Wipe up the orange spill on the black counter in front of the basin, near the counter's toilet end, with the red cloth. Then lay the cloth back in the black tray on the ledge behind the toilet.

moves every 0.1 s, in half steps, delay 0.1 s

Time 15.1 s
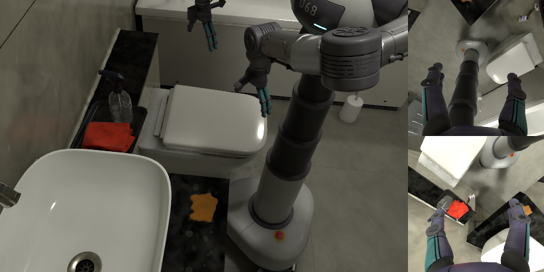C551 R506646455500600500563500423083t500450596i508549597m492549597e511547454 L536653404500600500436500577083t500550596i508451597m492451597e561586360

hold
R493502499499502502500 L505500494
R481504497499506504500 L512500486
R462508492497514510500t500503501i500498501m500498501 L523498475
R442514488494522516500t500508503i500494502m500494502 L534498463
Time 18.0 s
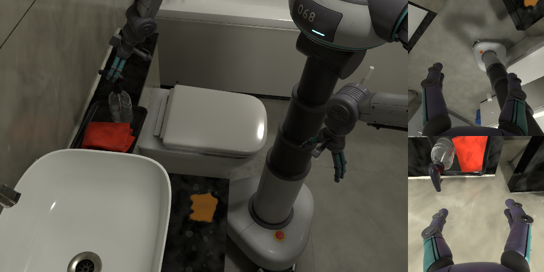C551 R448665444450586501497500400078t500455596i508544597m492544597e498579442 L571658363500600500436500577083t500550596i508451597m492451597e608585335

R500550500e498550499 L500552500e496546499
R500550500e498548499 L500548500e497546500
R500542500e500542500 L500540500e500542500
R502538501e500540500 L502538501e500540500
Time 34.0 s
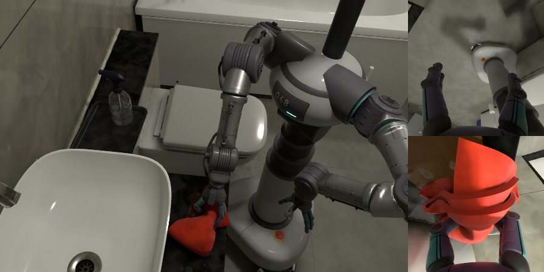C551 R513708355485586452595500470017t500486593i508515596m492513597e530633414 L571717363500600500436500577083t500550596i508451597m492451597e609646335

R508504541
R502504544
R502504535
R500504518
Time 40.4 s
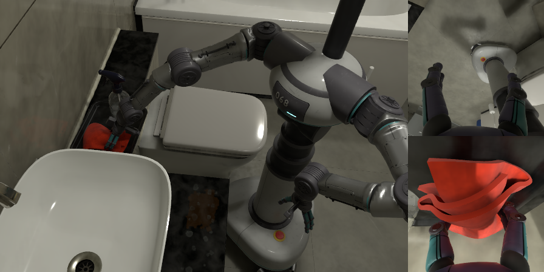C551 R433743445450587503497501400069t500460599i508540599m492540600e495668451 L571717363500600500436500577083t500550596i508451597m492451597e609646335

Rt500487494i500505499m500506498
R502498501t500499500m500499501
R503486500t500505503m500497501
R506470500t500506503
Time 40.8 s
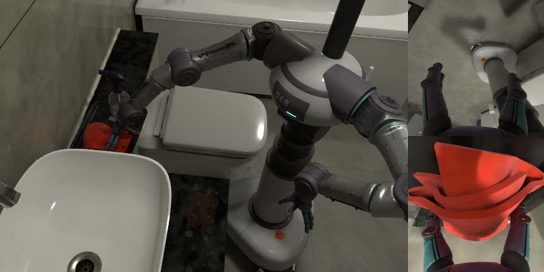C551 R433743445450587503497501400083t500444593i508551596m492551596e495668451 L571717363500600500436500577083t500550596i508451597m492451597e609646335

R511456499i500499500
R517446499
R527442496
R538442493
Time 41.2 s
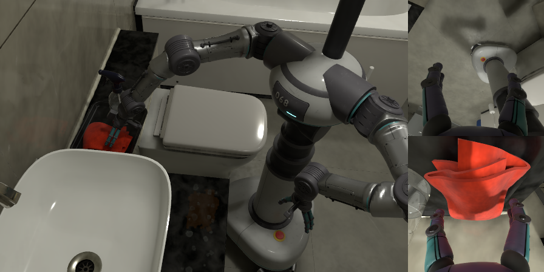C551 R436733445450587502497501400083t500450596i508549597m492549597e494656449 L571717363500600500436500577083t500550596i508451597m492451597e609646335

R552440491
R562438492
R565442492
R560448491
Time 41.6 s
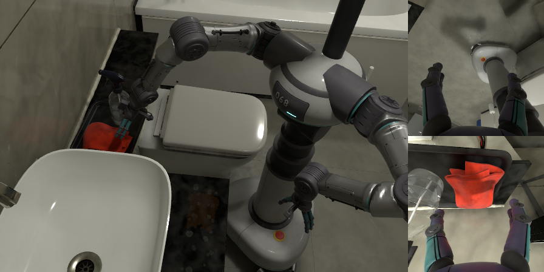C551 R447720443450587502497501400083t500450596i508549597m492549597e499638442 L571717363500600500436500577083t500550596i508451597m492451597e609646335

R546460495
R532472496
R517484499
R506494500
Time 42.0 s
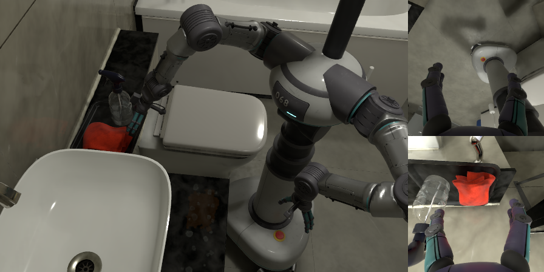C551 R456712441450587502497501400083t500450596i508549597m492549597e505627438 L571717363500600500436500577083t500550596i508451597m492451597e608646335

hold
hold
hold
hold
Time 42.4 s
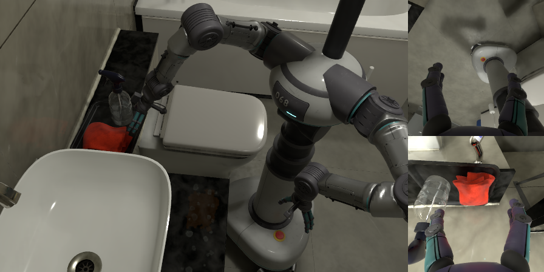C551 R457712441450587503497501400083t500450596i508549597m492549597e506627438 L571717363500600500436500577083t500550596i508451597m492451597e609646335

hold
hold
hold
hold
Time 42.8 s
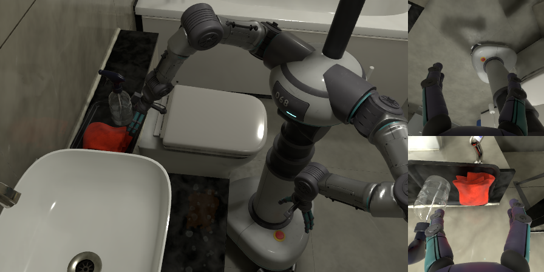C551 R456712441450587503497501400083t500450596i508549597m492549597e506627438 L571717363500600500436500577083t500550596i508451597m492451597e609646335

hold
hold
hold
hold
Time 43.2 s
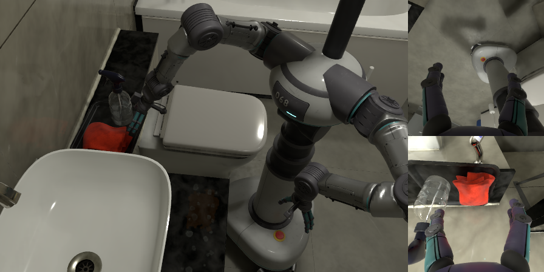C551 R456712441450587503497501400083t500450596i508549597m492549597e506627438 L571717363500600500436500577083t500550596i508451597m492451597e609646335

hold
hold
hold
hold
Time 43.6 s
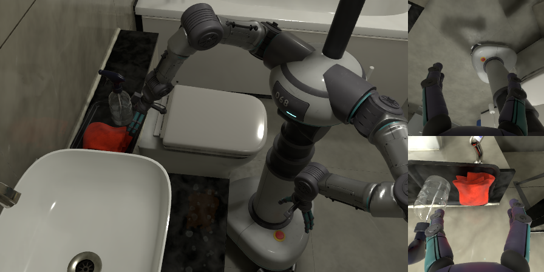C551 R456712441450587503497501400083t500450596i508549597m492549597e506627438 L571717363500600500436500577083t500550596i508451597m492451597e609646335

done
